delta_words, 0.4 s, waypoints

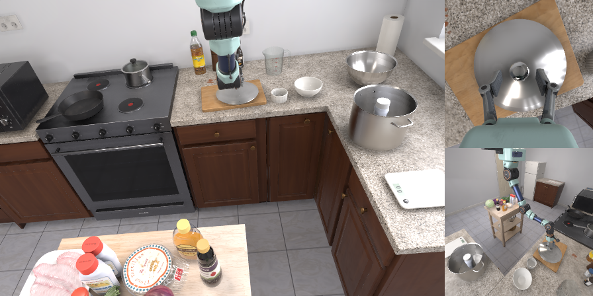R -20 856 1486, 14 90 41, 95 0 -32, 66. Base. Camera 950, -7 67 74, 99 11 0

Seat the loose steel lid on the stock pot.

R right 4 down 18 away 7 tipaway 0 B500500500
